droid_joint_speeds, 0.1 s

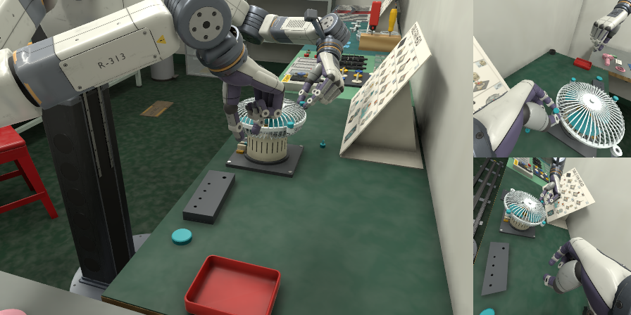R joints 28 63 -22 118 86 -74 -23, 459 -258 191, 0 0 -100, 50 87 0, 10, tips 15 29 124, 15 64 125, 7 43 74, -10 40 66, -21 39 60. L joints 43 38 -49 91 99 -64 1, 502 69 130, -50 -48 -72, -71 70 3, 2, tips 15 -35 125, 16 -60 126, 7 -44 68, -10 -42 60, -21 -40 54. Torso joints 728. Base. Camera 628 -820 459, -28 83 -48, 95 32 0

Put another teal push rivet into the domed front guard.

[0.00, 0.00, 0.00, 0.00, 0.00, 0.00, 0.00, 0.89, 0.000, 0.000, 0.000, 0.000, 0.000, 0.000, 0.000, 0.000, 0.000, 0.000, 0.000, 0.000, 0.000, 0.000, 0.000, 0.00, 0.00, 0.00, 0.00, 0.00, 0.00, 0.00, 1.00, 0.010, 0.030, 0.010, 0.000, -0.020, 0.010, 0.000, 0.000, 0.000, 0.000, 0.000, 0.000, 0.000, 0.000, 0.000, 0.000, 0.000, 0.000, 0.00]
